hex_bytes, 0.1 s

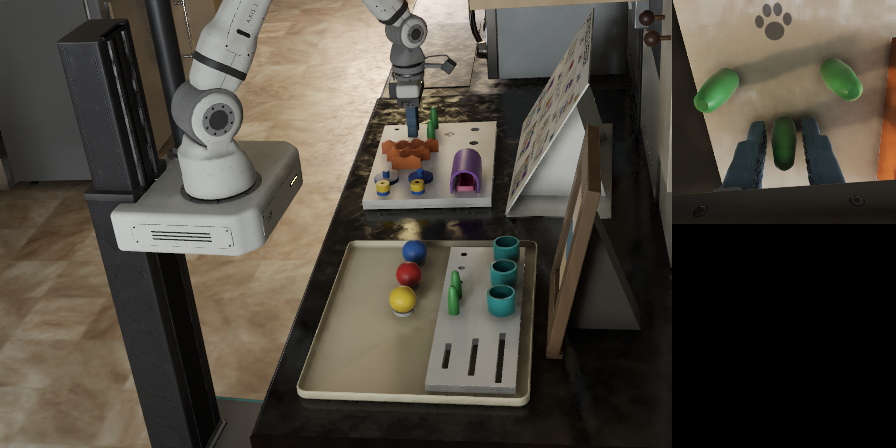R 68 898 2043, -1 100 0, -17 0 -99, 27. Base. Camera 939, -5 48 88, 99 11 0

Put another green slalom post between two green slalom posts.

800800800800800800B92800800800
